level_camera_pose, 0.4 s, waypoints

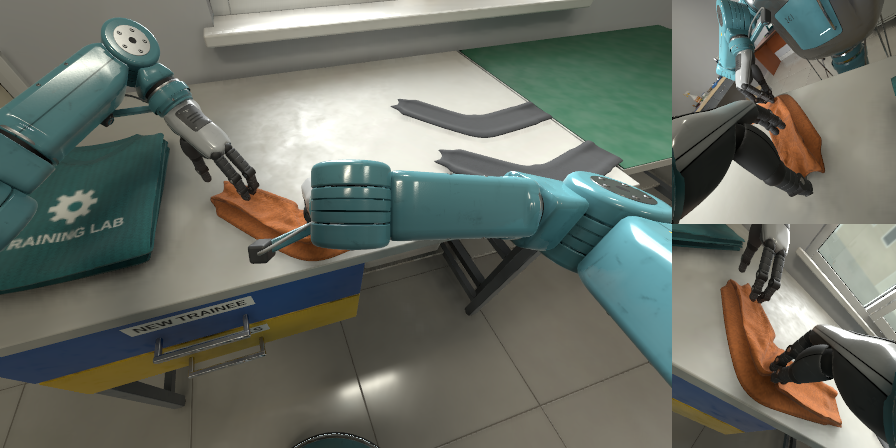R -25 360 269, -1 100 7, -19 -8 98, 0, tips 16 42 126, 26 53 127, 3 46 124. L -199 351 367, 8 100 -4, -87 9 49, 88, tips 15 5 124, 21 -99 125, 4 -98 125. Base. Head 0 52. Camera 1193, 0 79 62, 100 0 0
R494590317499600507481492598000t500500500i500500500m500500500 L450588342508600496413509549088t500500500i500500500m500500500 B500500500 E500500

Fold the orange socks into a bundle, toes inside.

R493592314499600507481493598000t501524491i494483493m502496498
